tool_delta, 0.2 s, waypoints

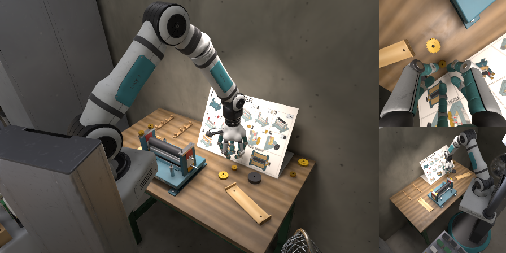R 114 742 883, -1 100 0, 66 1 75, 38, tips 0 -27 147, 25 -8 147, 16 21 147, -16 22 146, -26 -8 146. Base. Camera 841, -5 56 83, 100 9 0

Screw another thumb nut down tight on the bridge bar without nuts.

R492504534499499493501t500500500i500500500m500500500r500500500l500500500 B500500500
